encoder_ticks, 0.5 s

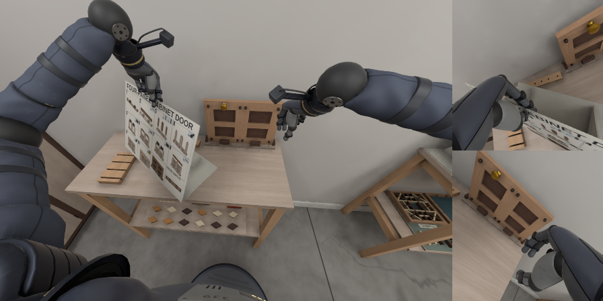R joints 104 39 -89 113 70 -77 64, 532 -86 301, 1 0 -100, 98 22 1, 32, tips 15 24 124, 24 70 125, 6 70 126, -10 40 66, -22 39 60. L joints 90 58 -60 99 73 -107 53, 531 336 349, -23 -7 -97, -92 -32 24, 0, tips 3 -46 121, 22 -45 123, 7 -56 127, -10 -43 56, -22 -42 51. Torso joints 763. Base. Head 12 47. Camera 129 17 614, 67 14 -73, 21 -98 0
3228,2492,1033,3334,2846,1171,2781,32,15,24,124,24,70,125,6,70,126,-10,40,66,-22,39,60,3068,2707,1363,3172,2882,834,2649,0,3,-46,121,22,-45,123,7,-56,127,-10,-43,56,-22,-42,51,763,0,0,2048,2184,2583

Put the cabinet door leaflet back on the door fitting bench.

3229,2492,1034,3334,2848,1170,2780,32,15,24,124,24,70,125,6,70,125,-10,40,66,-21,39,59,3121,2696,1268,3157,2864,817,2832,0,28,-70,109,20,-38,120,5,-31,112,-10,-43,56,-22,-42,51,762,0,0,2048,2186,2583
